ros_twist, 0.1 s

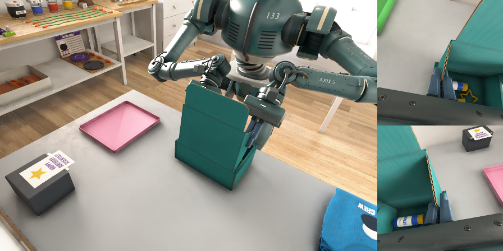R 492 -41 142, 83 -5 -55, -6 -100 -1, 3. L 520 156 160, 65 -9 -75, -15 -99 -1, 3. Base. Camera 1028 227 600, -69 -35 -63, -49 87 6

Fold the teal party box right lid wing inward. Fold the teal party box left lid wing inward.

right_twist: {linear: {x: -0.035, y: 0.027, z: -0.044}, angular: {x: -0.08, y: -0.68, z: -0.32}}
right_gripper: {position: 0.005}
left_twist: {linear: {x: -0.050, y: -0.007, z: -0.049}, angular: {x: -0.10, y: -0.70, z: 0.36}}
left_gripper: {position: 0.005}
cmd_vel: {linear: {x: 0.000, y: 0.000}, angular: {z: 0.00}}
